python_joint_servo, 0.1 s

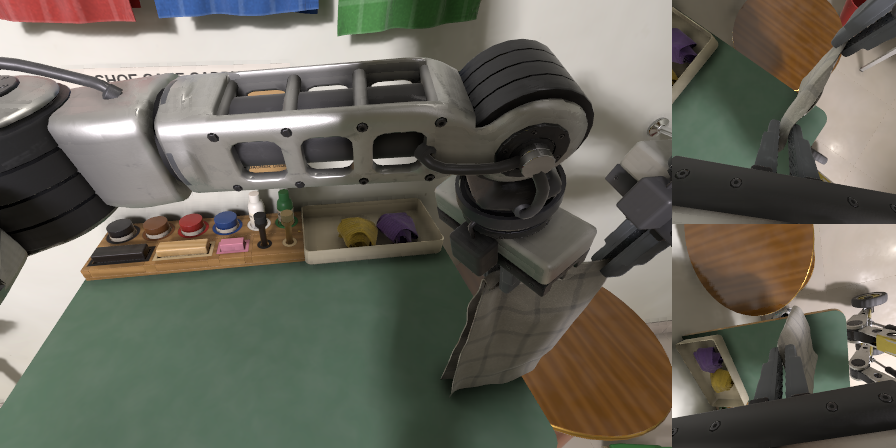R joints 81 92 -61 130 -85 96 131, 329 -359 1018, 22 -1 -98, -97 4 -22, 6. L joints 99 -13 -84 89 -98 74 -147, 334 -229 1017, 20 -39 -90, -93 -35 -6, 12. Torso joints 378. Base. Head -10 37. Camera 125 -15 1265, 79 -14 -60, -17 -98 0
right.servo_j([1.417, 1.602, -1.058, 2.266, -1.477, 1.675, 2.286])
right.gripper.move(0.006)
left.servo_j([1.723, -0.220, -1.459, 1.545, -1.718, 1.298, -2.559])
left.gripper.move(0.012)
torso.move(0.378)
base.move(0.000, 0.000, 0.000)
head.move(-0.174, 0.646)

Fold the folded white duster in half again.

right.servo_j([1.385, 1.575, -1.080, 2.245, -1.546, 1.620, 2.288])
left.servo_j([1.712, -0.222, -1.492, 1.512, -1.752, 1.275, -2.573])
left.gripper.move(0.010)
